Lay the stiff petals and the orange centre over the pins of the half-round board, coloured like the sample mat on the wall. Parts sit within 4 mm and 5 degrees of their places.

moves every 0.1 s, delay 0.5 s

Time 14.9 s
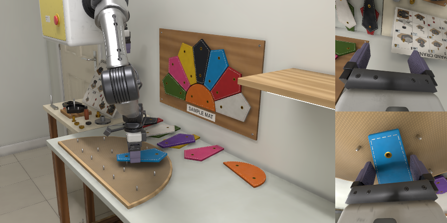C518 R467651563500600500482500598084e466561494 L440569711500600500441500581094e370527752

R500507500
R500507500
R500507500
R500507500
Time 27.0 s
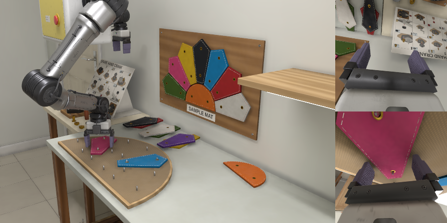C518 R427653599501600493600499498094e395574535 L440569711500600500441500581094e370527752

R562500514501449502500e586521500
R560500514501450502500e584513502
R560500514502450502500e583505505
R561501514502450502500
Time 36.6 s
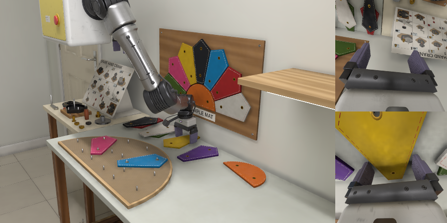C518 R522660630506600505439500579094e493587555 L440569711500600500441500581094e370527752

hold
hold
hold
hold
R500497500
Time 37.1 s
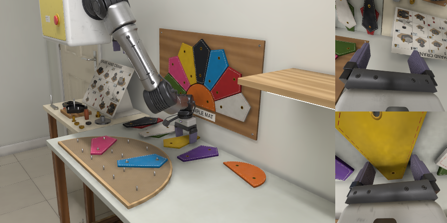C518 R522660630506600505439500579085e493587555 L440569711500600500441500581094e370527752

R500492500
R498483499499497500500
R494475497499492500500
R485472492498479500500e513489481
R475473487497467500500e516486477
R468480483497456500500
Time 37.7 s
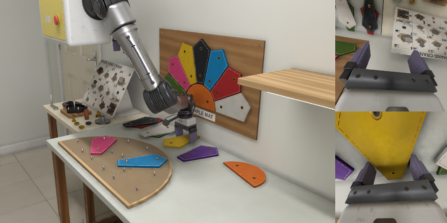C518 R522658631506600505439500579085e494587555 L440569711500600500441500581094e370527752

R462489482496450501500
R459496481496447501500
R460499481496447501500
R461500480497447501500
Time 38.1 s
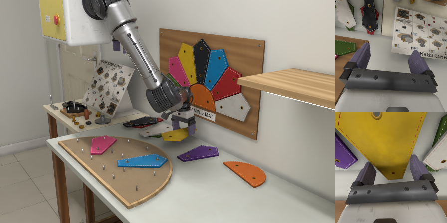C518 R516647628505600504420502560085e498583548 L440569711500600500441500581094e370527752

R460500480497447501500
R459500481498447502500
R460500481498447502500
R461500481498447502500
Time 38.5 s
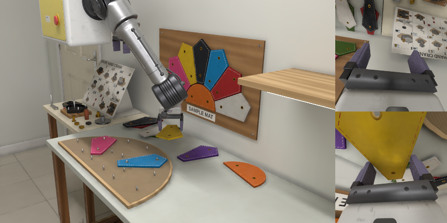C518 R500644620503600501401503490085e503578540 L440569711500600500441500581094e370527752

R460500481498447503500
R460500481498447503500
R461500481499447503500
R461500481499447503500
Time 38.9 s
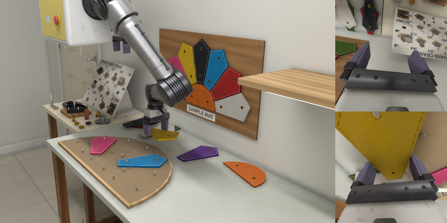C518 R483644612501600499435500424085e506574538 L440569711500600500441500581094e370527752

R461501481499447504500e506501517
R462505482499450504500
R466509484500454504500
R472511487500463504500
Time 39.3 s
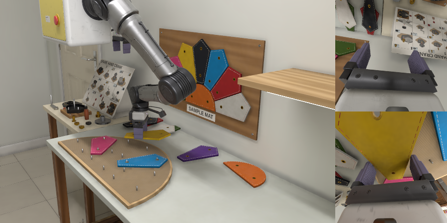C518 R467644604499600497507497400085e509573540 L440569711500600500441500581094e370527752

R480510490500473503500
R489507494500485501500
R494503497500493501500
hold
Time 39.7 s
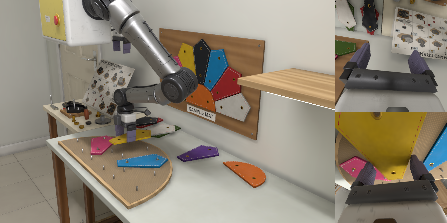C518 R451646596497600494571498430085e510574547 L440569711500600500441500581094e370527752

R500500500500499500500
hold
hold
hold
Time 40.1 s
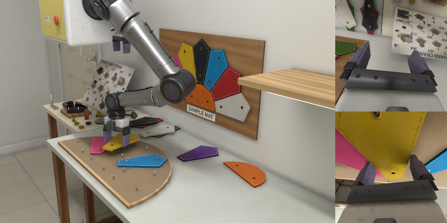C518 R446649594496600494587500451085e509576551 L440569711500600500441500581094e370527752

R500501501
R500503501
R500505501500500499500
R500506500
R500506500
